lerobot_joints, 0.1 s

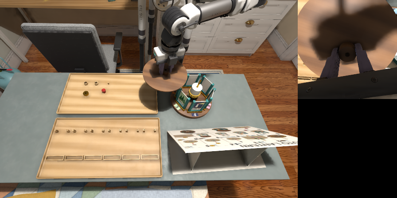R joints -83 104 81 133 74 87 96, 574 84 1019, 0 -1 -100, -55 84 -1, 31. Torso joints 680. Base. Camera 1018 111 1509, -50 -11 -86, -25 97 2
{"j1.pos": -82.8, "j2.pos": 103.5, "j3.pos": 81.0, "j4.pos": 132.6, "j5.pos": 73.7, "j6.pos": 87.1, "j7.pos": 96.4, "grip.pos": 28, "t1.pos": 679.6, "forward.pos": 0.0, "left.pos": 0.0, "turn_left.pos": 0.0}

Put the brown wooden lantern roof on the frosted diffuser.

{"j1.pos": -85.9, "j2.pos": 103.7, "j3.pos": 79.0, "j4.pos": 130.7, "j5.pos": 72.3, "j6.pos": 89.7, "j7.pos": 103.0, "grip.pos": 0, "t1.pos": 679.7, "forward.pos": 0.0, "left.pos": 0.0, "turn_left.pos": 0.0}
